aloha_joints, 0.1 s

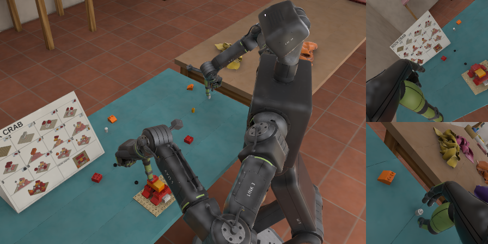R joints 54 79 -95 97 -136 75 -44, 321 -562 47, 0 0 -100, -14 -99 0, 33, tips 15 23 124, 24 70 125, 6 71 125, -10 40 67, -22 39 59. L joints 57 82 -43 128 84 -69 19, 401 287 335, 0 0 -100, -90 44 0, 72, tips 15 12 123, 15 -105 124, 6 -44 74, -10 -40 66, -22 -40 59. Torso joints 477. Base. Camera 105 981 1164, 17 -74 -65, -97 -25 4
[1.001, 1.429, -0.745, 2.226, 1.467, -1.211, 0.336, 0.75, 0.015, 0.012, 0.123, 0.015, -0.105, 0.124, 0.006, -0.044, 0.074, -0.010, -0.040, 0.066, -0.022, -0.040, 0.059, 0.946, 1.385, -1.650, 1.697, -2.375, 1.318, -0.770, 0.34, 0.015, 0.023, 0.124, 0.024, 0.070, 0.125, 0.006, 0.071, 0.125, -0.010, 0.040, 0.067, -0.022, 0.039, 0.059, 0.477, 0.000, 0.000, 0.000]

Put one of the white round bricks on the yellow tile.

[1.004, 1.427, -0.743, 2.225, 1.470, -1.215, 0.336, 0.74, 0.015, 0.012, 0.123, 0.015, -0.105, 0.124, 0.006, -0.044, 0.075, -0.010, -0.040, 0.066, -0.021, -0.040, 0.059, 0.995, 1.353, -1.752, 1.661, -2.383, 1.271, -0.726, 0.34, 0.015, 0.023, 0.124, 0.024, 0.069, 0.125, 0.006, 0.071, 0.125, -0.010, 0.041, 0.066, -0.021, 0.039, 0.059, 0.475, 0.000, 0.000, 0.000]
